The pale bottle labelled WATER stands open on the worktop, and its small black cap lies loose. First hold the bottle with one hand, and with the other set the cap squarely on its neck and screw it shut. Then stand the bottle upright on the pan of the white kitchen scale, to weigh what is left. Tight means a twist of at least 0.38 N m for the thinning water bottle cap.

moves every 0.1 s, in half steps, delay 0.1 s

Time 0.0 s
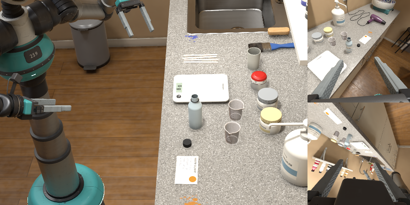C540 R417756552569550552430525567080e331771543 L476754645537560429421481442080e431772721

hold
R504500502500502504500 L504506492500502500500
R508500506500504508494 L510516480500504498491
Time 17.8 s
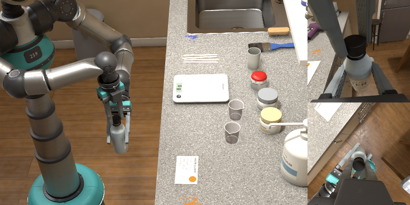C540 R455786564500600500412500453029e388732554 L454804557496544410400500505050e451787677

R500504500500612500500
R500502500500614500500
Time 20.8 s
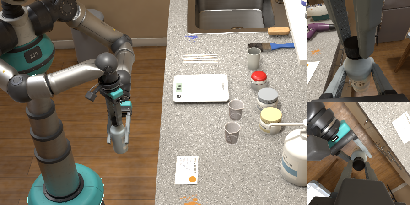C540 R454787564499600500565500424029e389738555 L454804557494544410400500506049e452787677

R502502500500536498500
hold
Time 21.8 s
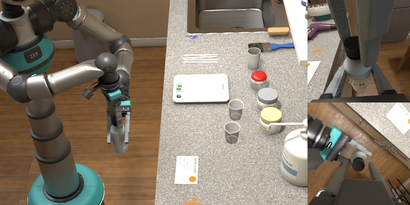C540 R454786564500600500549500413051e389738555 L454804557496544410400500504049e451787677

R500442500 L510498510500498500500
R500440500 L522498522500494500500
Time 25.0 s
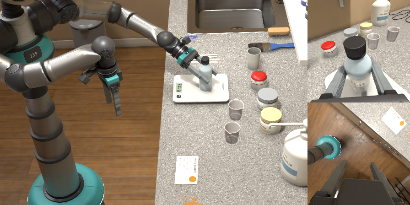C540 R454772564500600500549500413061e390728556 L540809643573544447441500419053e443771714

L500500500
hold
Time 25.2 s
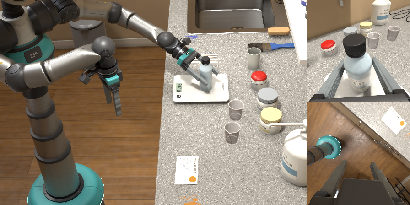C540 R455772564500600500549500413061e390728556 L540809643573544447441500419070e443771714

hold
L490498506500500500504
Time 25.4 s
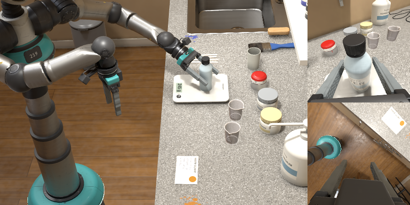C540 R455772564500600500549500413061e390728556 L540809643573544447441500419070e443771714

L474498518
L454494535500500500506
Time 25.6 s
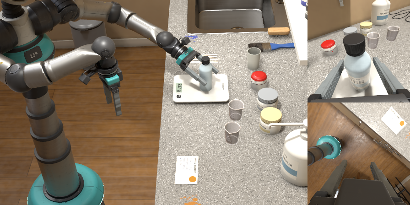C540 R455772564500600500549500413061e390728556 L539809644573544447441500419074e442771714

L435486549
L427474553
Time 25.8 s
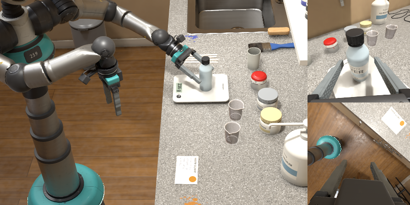C540 R455772564500600500549500413061e390728556 L533808648573544447441500419080e438771718

L429462549
L443460539
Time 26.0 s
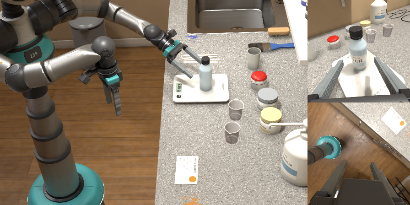C540 R455772564500600500549500413061e390728556 L525805654573544447441500419080e429770723

L462470527e452498517
L480484514
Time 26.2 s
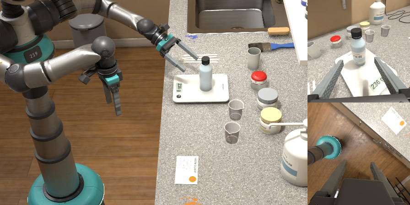C540 R454772564500600500549500413061e390728556 L520800658573544447441500419080e422767728

L492494504
hold
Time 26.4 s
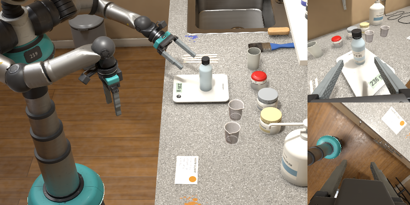C540 R455772564500600500549500413061e390729556 L518799659573544447441500419080e419768728

hold
hold
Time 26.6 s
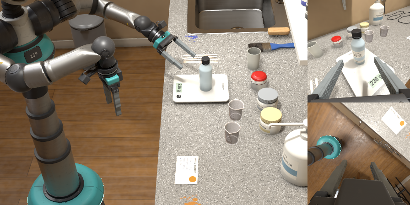C540 R455772564500600500549500413061e390728556 L518799659573544447441500419080e418768728

hold
hold
